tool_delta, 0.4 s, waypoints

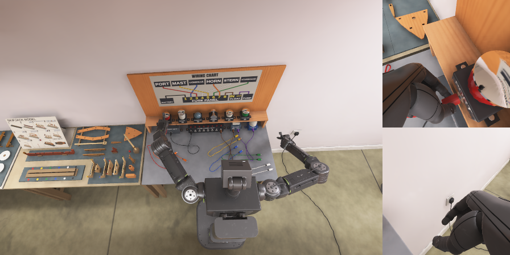R 603 1440 718, -33 81 48, 91 14 39, 12, tips 13 22 105, 13 57 106, 5 36 62, -9 33 56, -18 33 50. L -284 1380 825, 45 75 48, 87 -50 -3, 1, tips 11 -31 104, 13 -51 106, 6 -38 53, -9 -36 47, -19 -35 43. Base. Camera 1538, -6 87 50, 100 6 0

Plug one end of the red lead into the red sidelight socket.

R500501501500500500501t500500500i500500500m500500500r500500500l500500500 L505504504499501501499t506474487i507532482m500500500r500500500l500500500 B500500500
